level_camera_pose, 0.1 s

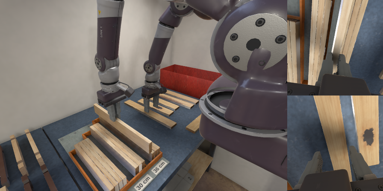R 34 401 668, -1 100 0, 72 1 70, 58. L -120 333 487, 1 100 2, 70 -2 71, 13. Base. Camera 456, -1 44 90, 100 2 0
R508600417499600500572501570058 L470583372501600502570498571013 B500500500

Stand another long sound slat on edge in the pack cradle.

R509600417500600500572500570058 L470585372499600501571500571000
